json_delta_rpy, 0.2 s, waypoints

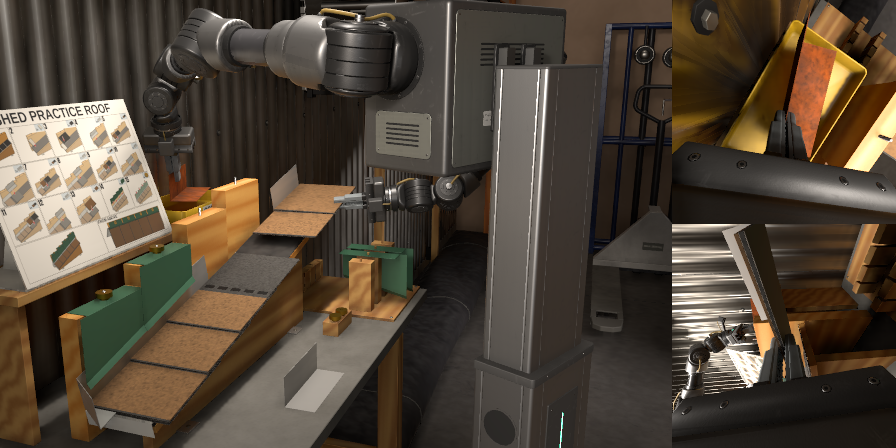R 571 -191 282, 71 70 -8, 8 -20 -98, 6. L 766 169 375, 25 -24 -94, -70 -71 -1, 1. Base. Camera -683 1040 652, 70 -68 -24, -70 -71 -1

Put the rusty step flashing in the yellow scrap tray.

{"right": {"position": {"x": -0.2, "y": 0.1, "z": 1.5}, "rotation": {"roll": 0.5, "pitch": -0.7, "yaw": 0.0}, "grip": 0.00}, "left": {"position": {"x": -1.3, "y": 2.1, "z": -21.8}, "rotation": {"roll": -0.2, "pitch": -0.2, "yaw": 0.2}, "grip": 0.00}, "base": {"forward": -0.1, "left": 0.0, "turn_left": 0.0}}
